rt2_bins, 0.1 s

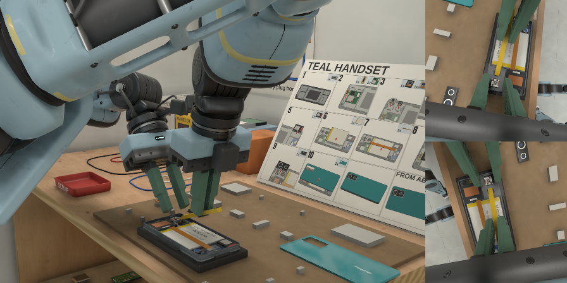R 449 -200 871, 4 22 -97, 98 -22 -1, 7. L 466 -123 853, -13 -56 -81, -98 22 1, 22. Base. Camera -87 -682 1122, 74 64 -21, 65 -76 0

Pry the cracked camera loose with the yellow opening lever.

0 128 128 127 128 128 128 255 128 127 127 128 128 128 204 128 128 128
